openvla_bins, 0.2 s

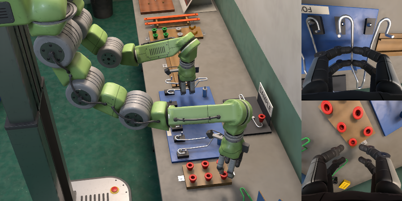R 267 227 1404, 4 76 65, 49 -58 65, 36, tips 18 -26 147, 18 26 147, -18 26 147, -18 -26 147. L 149 -44 1759, 3 67 74, -11 -73 67, 0, tips 18 8 130, 18 -8 131, -18 -8 131, -18 8 131. Base. Camera 1179, -4 -76 -65

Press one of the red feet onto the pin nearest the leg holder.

128 128 128 128 128 128 74 128 128 128 128 128 128 128 128 128 128 128 128 129 136 131 128 128 128 0 128 127 128 128 129 127 128 129 127 128 127 127 128 128 128
